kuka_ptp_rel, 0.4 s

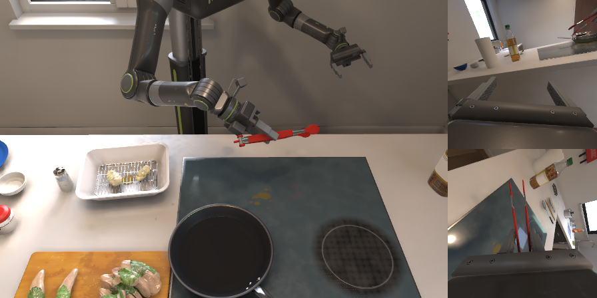R joints 15 37 99 61 -58 88, 613 -319 177, 72 43 -54, 62 -5 78, 29. L joints -2 28 83 -58 40 -115, 543 305 77, 81 -59 -7, -58 -76 -30, 110. Torso joints 875. Camera 1017 -910 844, -49 50 -71, 71 70 0

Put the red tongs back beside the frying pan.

R: PTP_REL {A1 5.50, A2 -7.19, A3 -12.47, A4 0.18, A5 -2.45, A6 21.35}
R: GRIP(28.0)
L: PTP_REL {A1 -0.03, A2 0.01, A3 0.05, A4 0.01, A5 -0.01, A6 0.00}
